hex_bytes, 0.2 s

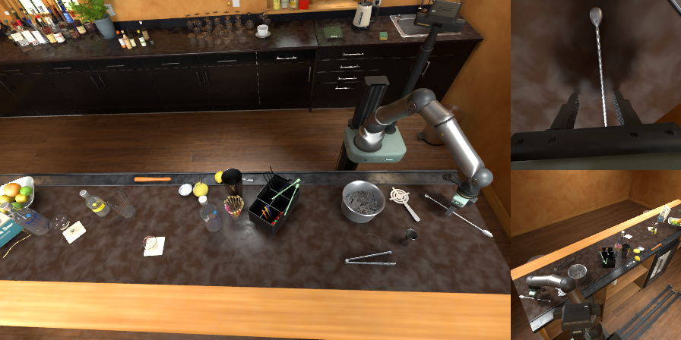R 796 1074 547, 4 100 -6, 76 0 65, 51. Base. Camera 2167, -6 80 60, 100 7 0

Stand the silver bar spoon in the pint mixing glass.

81B80D8AD8008008008A6800800800
